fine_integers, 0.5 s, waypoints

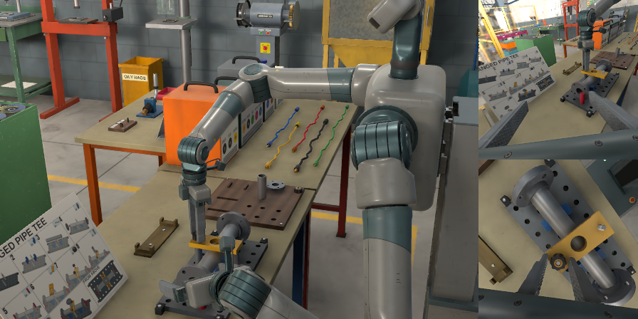R 588 13 118, -1 -1 -100, -67 74 0, 43. L 428 425 261, 65 -65 -41, -71 -71 0, 128. Base. Camera -8 1430 986, 29 -88 -38, -95 -31 -1
58820,1323,11800,11206,-29258,35,4306,42831,42491,26081,21564,-8918,13992,12800,0,0,0

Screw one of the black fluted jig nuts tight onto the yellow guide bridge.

58830,1363,11815,11238,-29323,22,2606,42810,42481,26089,21574,-8933,13991,12800,0,-8,4
